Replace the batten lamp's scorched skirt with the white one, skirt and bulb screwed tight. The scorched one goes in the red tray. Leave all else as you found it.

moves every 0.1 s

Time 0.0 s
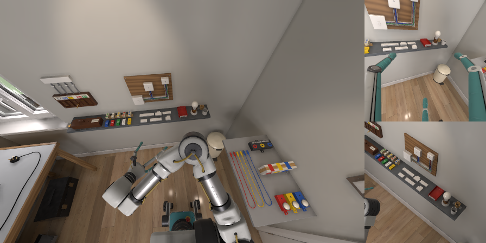C554 R458679319532551580582527450175t500404700i583548700m417548700e512602292

R500499499
R500497499
R500491498e502497502
R500483498501500500500e502492502
R499474497e503484500
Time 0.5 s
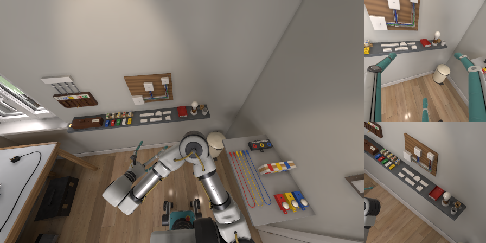C554 R459678320532551580582527450175t500404700i583548700m417548700e513602293

R499469497e504480499
R499466498e506477498
R500469499e505478498
R500471500e505478498
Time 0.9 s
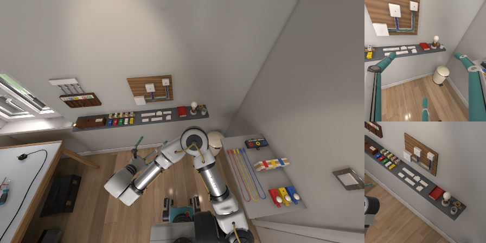C554 R458677328532551580582528450175t500404700i583548700m417548700e514604301

R500475500e503479499
R500474500e503478499
R500474499e502477499
R499473499e502476499
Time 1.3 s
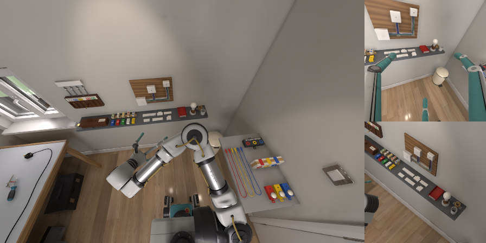C554 R458677335532551580582528450175t500404700i583548700m417548700e514605306

R499472499e502476499
R499473499e502477500
R500474500e503478501
R500476500e502480502
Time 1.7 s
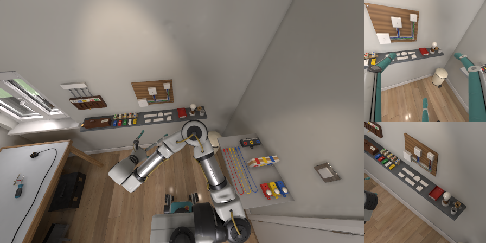C554 R457677339532551580582528450175t500404700i583548700m417548700e514605310

R500481500e501483503
R500489499499500500500e500491504
Re500498503
hold
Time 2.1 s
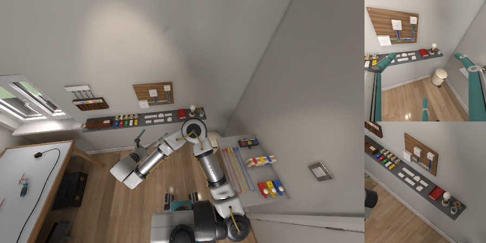C554 R457680342532551580582527450175t500404700i583548700m417548700e514609315

hold
hold
hold
R499498499
R501499501501503505500t500504500i496498500m504498500e503494498
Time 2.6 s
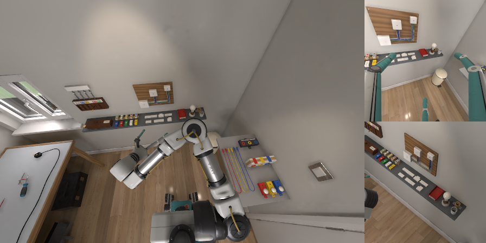C554 R457679342532552580582527450175t500404700i583548700m417548700e515609314

R505501507501511518500t500510500i492495500m508495500e513477491
R510503512501519532500t500512500i490494500m510494500e522462483
R514503516501524540500t500511500i490495500m510495500e532467490
R516504517501527542500t500511500i490495500m510495500e539484503
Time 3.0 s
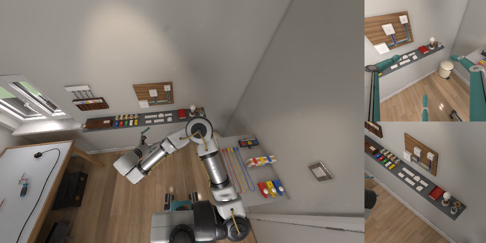C554 R460681345529559575561549438152t500418700i571541700m429541700e520600311

R518506518500529542500t500511500i491495500m509495500e544501516
R519507520500531541500t500511500i491494500m509494500e547508520
R520507519500532540500t500511500i491494500m509494500e549511520
R520507519500532539500t500511500i491494500m509494500e549513518
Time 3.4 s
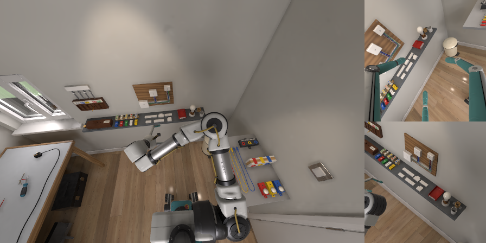C554 R466684351522572566507566426123t500433700i559534700m441534700e535601316

R521508518500533539500t500511500i490495500m510495500
R522508519499534538500t500511500i490495500m510495500e553523519
R524508519499536537500t500511500i490494500m510494500e553528518
R526509519498537536500t500502500i498498500m502498500
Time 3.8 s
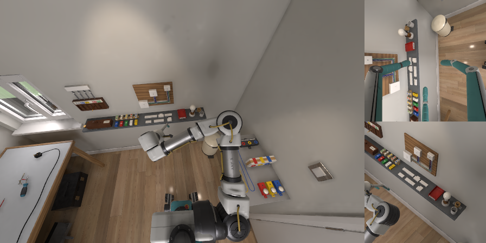C554 R471687357513579560457559431097t500446700i548528700m452528700e552607322

R527510519498537534500t500508499i490494499m510494499
R528510518498538533500t500501500i499500500m501500500
R529510517498539533500t500501500i498499500m502499500
R530511517497540532500t500501500i499500500m501500500
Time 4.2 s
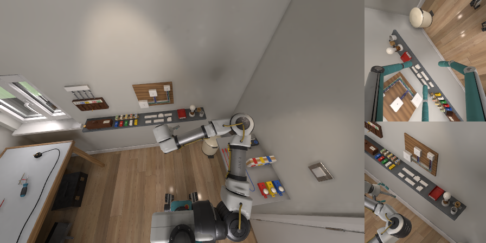C554 R481692364503585553410526465085t500451700i542524700m458524700e569617325

R533511517497540531500i498499500m502499500e551526497
R535512516497540530500
R536512515497541530500
R537513514496541529500
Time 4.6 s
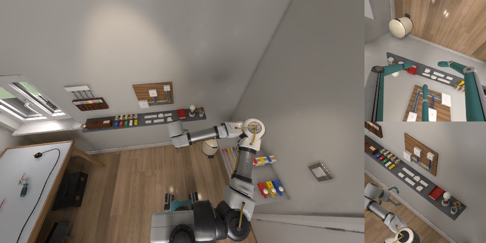C554 R492696369496587550401490510080t500454699i540523700m460523700e585626324

R539513513496542529500
R541513512496542528500e547530483
R543513511496543528500e547528479
R544513510496543527500e544527477
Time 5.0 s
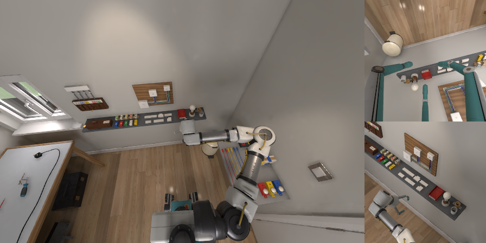C554 R506701374491587548426461556080t500454699i540523700m460523700e601636318

R545514509496543527500e543527474
R540513507496538523500
R526508504498525515500
R511503501499513507500
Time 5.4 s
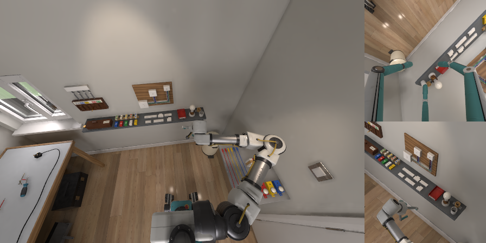C554 R519705377489586549470450581080t500454699i540523700m460523700e612643311

hold
hold
hold
hold
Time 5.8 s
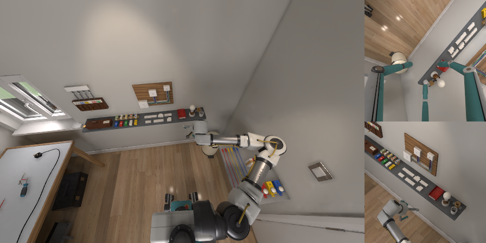C554 R519706377489586549474450582080t500454699i540523700m460523700e613644311

hold
R499498498
R498497498
hold
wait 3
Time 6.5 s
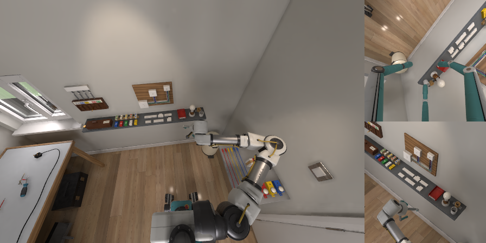C554 R519705377489586549474450582080t500454699i540523700m460523700e613644311

B504498501
B513494502
B524489504
B534484506
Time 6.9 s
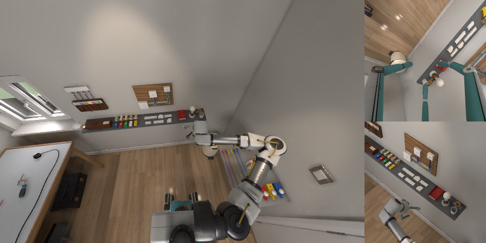C554 R520705378489586549474450582080t500454699i540523700m460523700e615644312

B543480508
B550477510
R500499499 B555475511
B559473511
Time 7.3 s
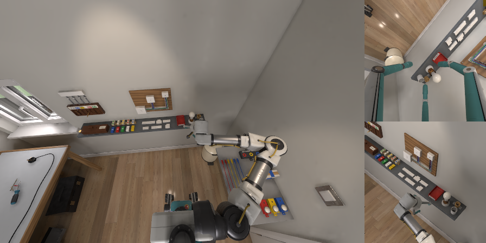C554 R521705378489586549474450582080t500454699i540523700m460523700e615644311

B561473511
B560473511
B557474511
B552476510
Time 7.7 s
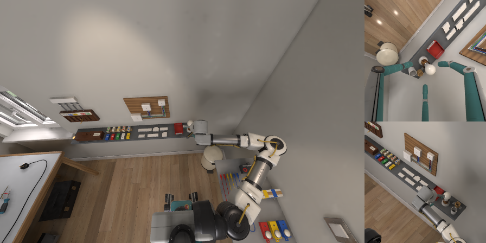C554 R520705377489586549474450582080t500454699i540523700m460523700e614644314

B546479508
B538483507
B528487505
B517492503
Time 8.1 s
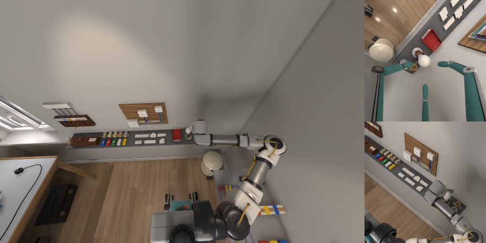C554 R518705376489586549474450583080t500454699i540523700m460523700e612643311

B507497502
hold
hold
hold
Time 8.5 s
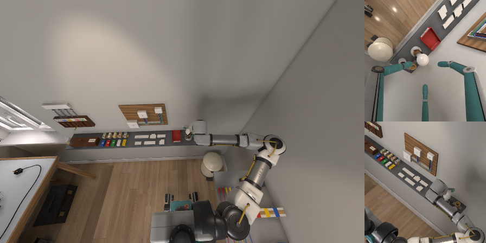C554 R518705377489586549474450582080t500454699i540523700m460523700e612643312

hold
hold
hold
hold
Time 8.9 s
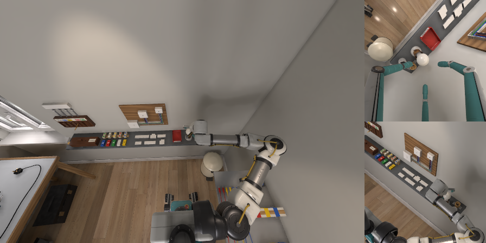C554 R519705377489586549474450582080t500454699i540523700m460523700e613644311

hold
hold
R497505506494511502500
R495511513487523503500
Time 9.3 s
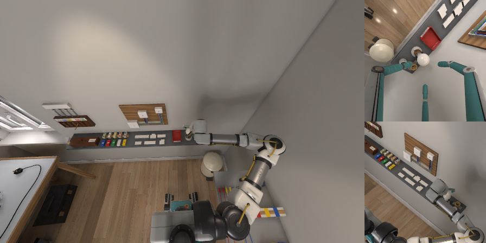C554 R519706378491588547479452585080t500454699i540523700m460523700e612644312

R493516519482532505500
R492517520480534505500
R493517519481535505500e465501523
R494517519481535505500e466503521
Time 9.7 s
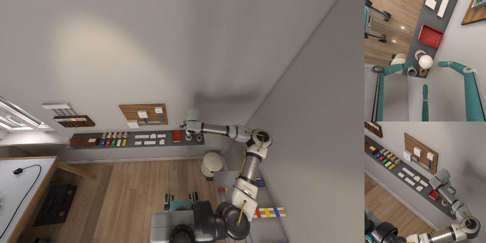C554 R518713384500596527518473595080t500454699i540523700m460523700e600644320

R495519519481535505500e465504520
R496521519482535505500
R497524517484536505500
R497527513487537504500
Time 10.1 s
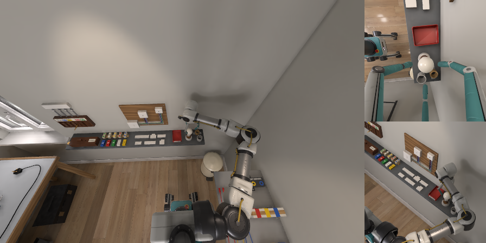C554 R517721388501600505557495582080t500454699i540523700m460523700e589646326

R498531508492535503500
R498532503496532502500
R499528500499526501500
R499521499501519500500
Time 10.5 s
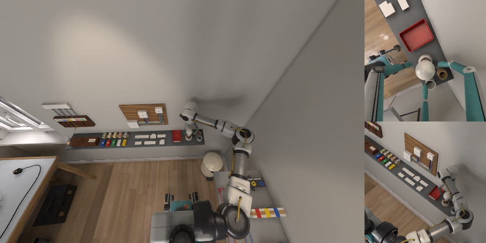C554 R517730390500600499581501559080t500454699i540523700m460523700e585652328

R499514499501512500500
R499508499501507500500
hold
hold
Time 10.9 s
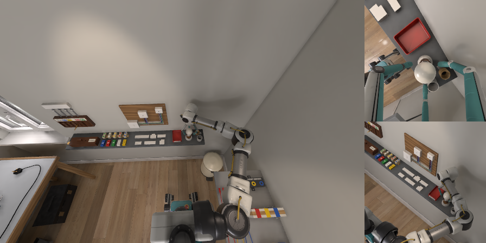C554 R517735390500600500587500549080t500454699i540523700m460523700e585654328

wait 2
R499499499t500505500i496497500m504497500
R499500500
Rt500505500i496497500m504497500
Rt500505500i495498500m505498500
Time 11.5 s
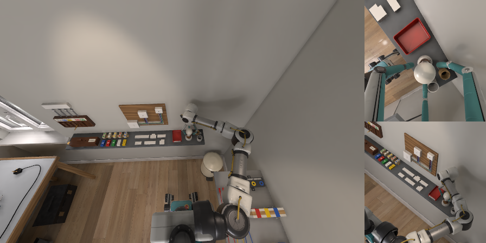C554 R517735390500600500587500549071t500459699i536521700m464521700e585654328

Rt500505500i495498500m505498500
Rt500505500i495498500m505498500
Rt500505500i496497500m504497500
Rt500500501i496497500m504497500
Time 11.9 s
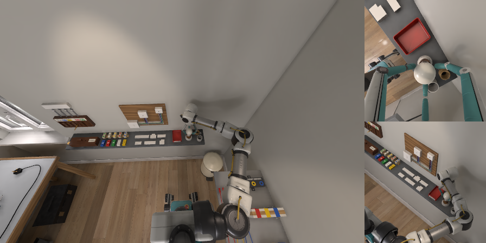C554 R517735390500600500587500549058t500464699i530518700m469518700e585654328

Rt500499500i496497500m500499500
Rt500505499i495497499m505497499
Rt500516496i482490495m518490495
R499498498500497499500t500525494i470483490m531483490e499497500
R499498499500479499500t500528492i466480487m534480487e497496501
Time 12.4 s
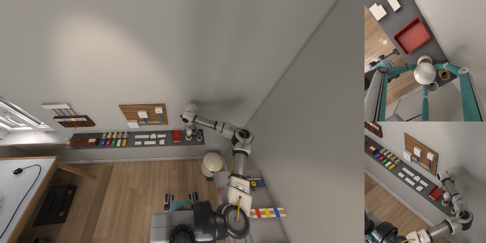C554 R517735390500600500586500551053t500466699i527517699m471517699e585654328

R499497499500458500500m533480488
R499497498500442500500i469479488m535482488
R500497497500435500500t500526493i473476488m537486488
R501497498500433500500m538486488e499502501
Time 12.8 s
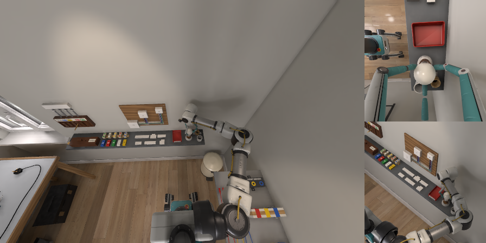C554 R517736390500600500548500588053t500467699i526517699m470516699e585654328

R500497499500432500500
R500497499500433500500i468480488m533481488
R499497499500433500500e498501501
R499497499500433500500
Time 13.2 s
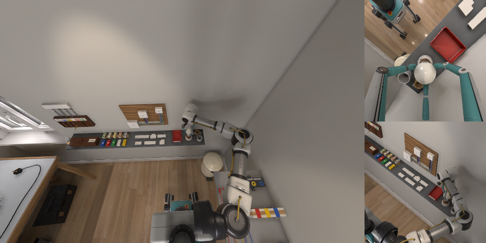C554 R517735390500600500463500593053t500467699i529515699m473518699e585655328

R499497499500433500500
R499497499501433500500i466482488m531480488e499501501
R500497499501434500500
R500497499500434500500
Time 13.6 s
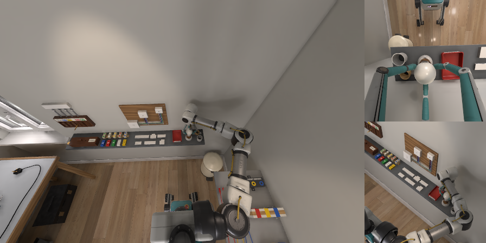C554 R517735390500600500413500549053t500467699i528516699m472517699e585655328

R500497500500434500500e498500501
R500497500500433500500
R499497500501433500500
R499497500501433500500e500502500
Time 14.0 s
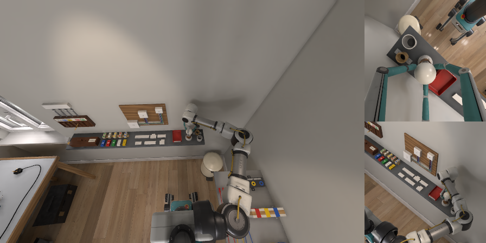C554 R517735390500600500406499465053t500467698i528517699m472518699e585655329

R499497500501433500500
R499497500500434500500e499498500
R499497500500434500500
R499497500501434500500
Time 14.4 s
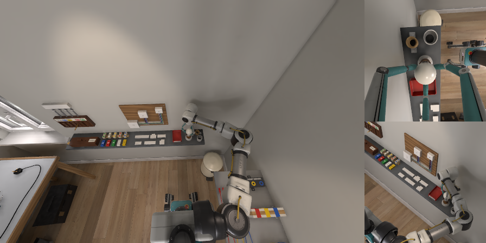C554 R517735390500600499458499409053t500467698i528517699m472518699e585655329

R499497499501433500500
R499497499501433500500e499500501
R499497499501437500500t500524494i466479487m533479488
R499497499501455500500
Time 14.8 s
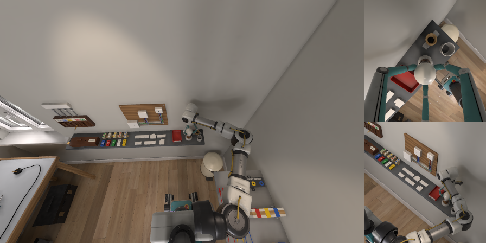C554 R517735390500600500523500403053t500467698i527517699m471518699e585655328

R499497499500475500500
hold
hold
Ri467479488m534481488
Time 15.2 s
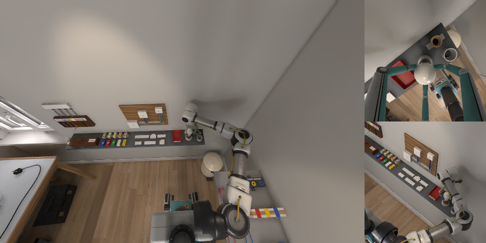C554 R517735390500600499544499410053t500467698i527517699m471517699e585655328

hold
Rt500513497i483489495m518490495
R499496499t500499500i499500500m500499500
R499496499501502500500i500501500m499500500
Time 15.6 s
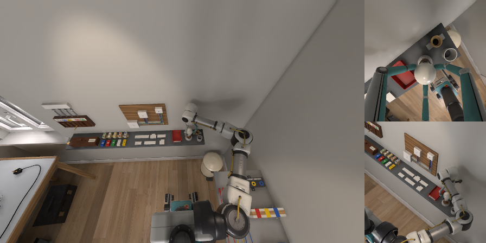C554 R517734390500600499544500410056t500466698i529518699m470519700e585655328

R499496499501504500500t500499500i501501500m499500500
R499497499500517500500t500498500i501500500m499500500
R499498498500538500500t500497500i502501500m499500500
R498499498500556500500t500497500i503501500m497501500e498499501
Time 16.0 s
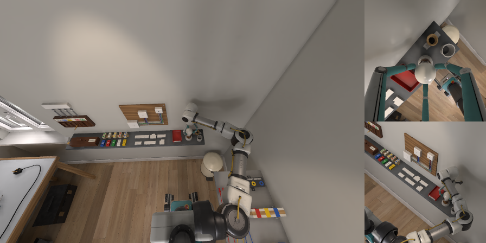C554 R517734390500600500519500402061t500463698i531519699m468519700e585655328

R498500498500565500500t500499500i502501500
R499500498500568500500t500499501i502501500
R499500498500570500500i502501500e499500501
R499500499500570500500t500499501i502500500
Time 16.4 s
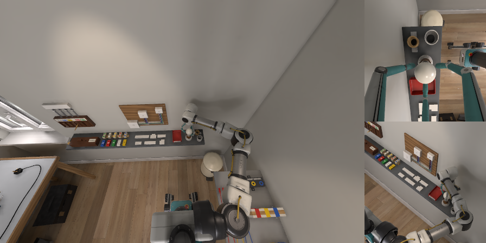C554 R517735390500600500452500412065t500461699i533520699m466520700e585656329

R499499499500570500500t500499500
R498498498500570500500e498498501
R499498498500570500500
R499498499500570500500
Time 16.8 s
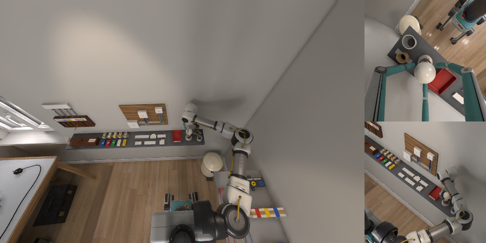C554 R517734390500600500403500475066t500461699i534520699m466520700e585655329

R499499499500570500500e498499501
R499499499500570500500
R499499499500570500500
R499499498500570500500e500499500
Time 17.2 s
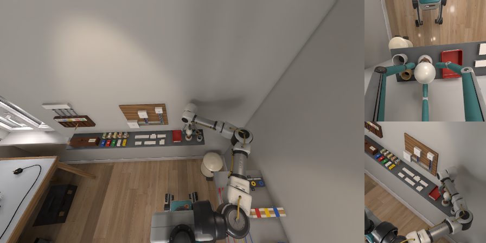C554 R517735390500600500421500562066t500461699i534520699m466520700e585655329

R499499499500570500500
R499499499500570500500
R499499499500570500500e501499499
R499499498500570500500
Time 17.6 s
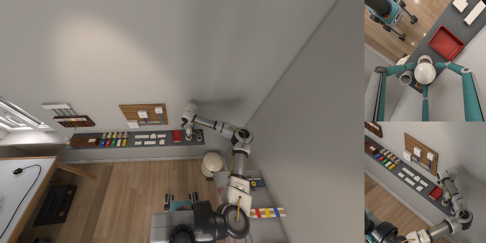C554 R517734390500600500491500600066t500461699i534520699m466520700e585654329

R499499499500570500500
R499499499500557500500e501499499
R499499499500536500500
hold
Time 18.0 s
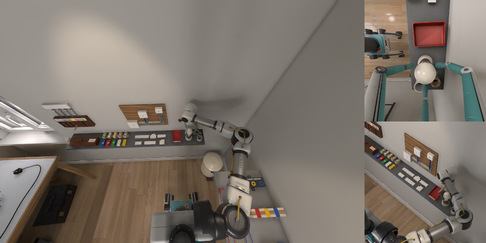C554 R517734390500600499547500588066t500461699i534520699m466520700e585653329

hold
hold
hold
Rt500503500i498499500m502498500
Rt500505500i496497500m504497500
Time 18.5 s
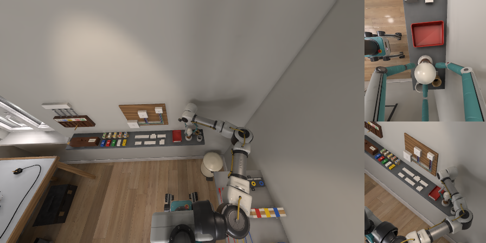C554 R517734390500600500551500586064t500462699i533519699m467519700e585653329

Rt500505500m504497500
Rt500505500i496498500m505498500
Rt500500501i496498500m501500500
Rt500504499i495497499m506497499
Rt500515496i483490495m518489495
Rt500524493i471483490m531482490
R499499499501496500500t500527492i467481488m534480488
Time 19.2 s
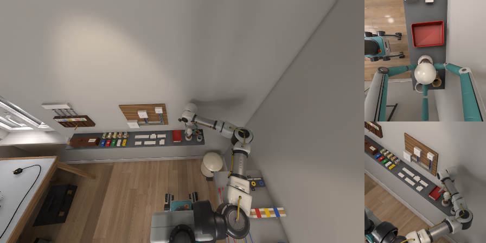C554 R517735390500600499551500586054t500467699i529517699m470517699e585653329

R499498499501477500500
R500498499500455500500t500525493
R500498499500439500500e499501501
R499498499500432500500
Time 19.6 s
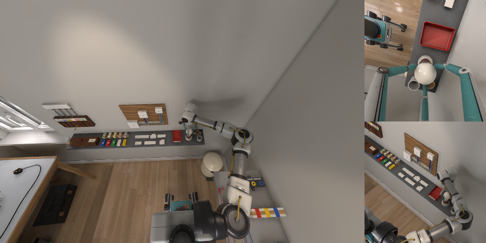C554 R517735390500600500512500599053t500468699i528517699m470517699e585654329

R499498499500430500500
R499498500500429500500e500503500
R499498500500429500500
R499498500500429500500e501500499
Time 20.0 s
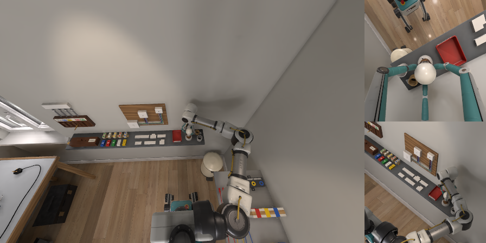C554 R517734390500600500444500583053t500468699i528517699m470517699e585654329

R499498499500429500500
R499498499500429500500
R498498499500429500500e500502500
R498498499500429500500
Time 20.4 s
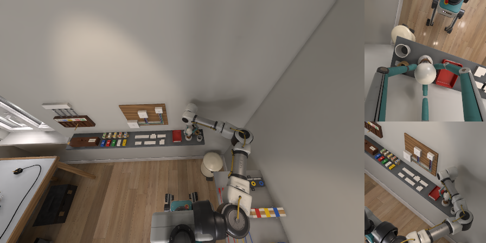C554 R517735390500600500400500505053t500468699i529517699m470517699e585655329

R498498499500429500500e498499501
R498497499500429500500
R498498499500429500500
R498498499500429500500
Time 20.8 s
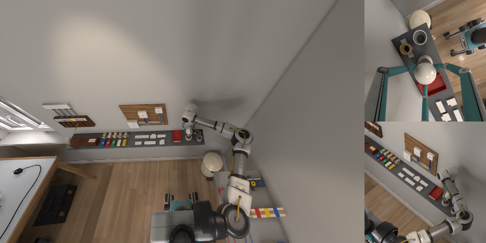C554 R517735390500600500428500430053t500468699i529517699m471517699e585655329

R498498499500429500500e498501501
R498498498501429500500
R498498498501429500500
R498498498501433500500e501502500
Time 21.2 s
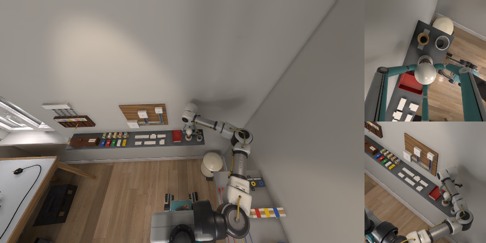C554 R517735390500600500492500400053t500468698i529517699m471517699e585656328

R498498498500452500500
R498498498500474500500
hold
hold
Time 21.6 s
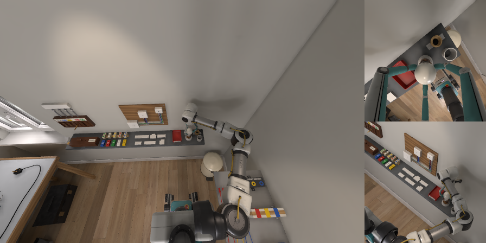C554 R516734390500600500543500410053t500468698i529517699m471517699e585655328

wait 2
R499497498t500513497i483490495m517490495
Rt500499500i500500501m500500501
R498496498500503500500i501500500m499500500
R499497498500509500500t500499500i501501500m499501500
